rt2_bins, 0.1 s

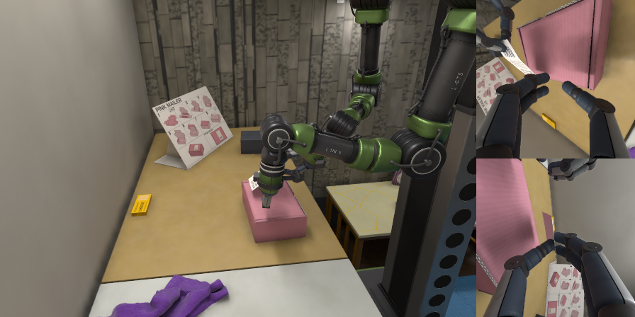R 448 -27 168, 97 1 -26, 26 1 97, 0, tips 0 -8 145, 12 5 147, -12 5 146. L 517 96 153, -1 -64 -76, 18 75 -64, 19, tips 0 19 146, 12 -18 147, -12 -18 146. Base. Camera 665 873 643, -9 -90 -43, -99 11 -4

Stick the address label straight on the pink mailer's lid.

0 128 130 127 128 128 128 255 128 128 128 128 128 128 128 128 128 128 128 128 128 128 128 215 128 128 128 128 128 128 128 128 128 128 128 128
